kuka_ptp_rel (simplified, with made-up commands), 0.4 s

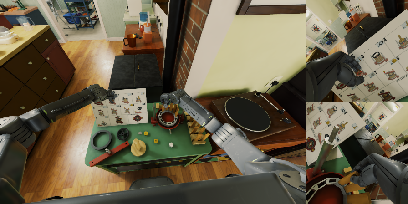R joints 35 25 -44 75 36 -50 6, 603 -133 157, 3 1 -100, 90 43 4, 5, tips 14 28 105, 20 46 106, 5 47 106, -9 36 47, -18 35 43. L joints 63 43 -83 87 39 -53 63, 612 208 227, 1 -5 -100, -100 -6 -1, 20, tips 12 -23 105, 20 -55 106, 5 -56 105, -8 -33 56, -18 -33 50. Torso joints 864. Base. Head -6 52. Camera 130 -7 788, 62 -6 -78, -10 -99 0

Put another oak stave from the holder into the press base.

R: PTP_REL {A1 -0.07, A2 -0.03, A3 0.01, A4 -0.16, A5 0.01, A6 0.19, A7 -0.10}
R: GRIP(0.0)
L: GRIP(20.3)
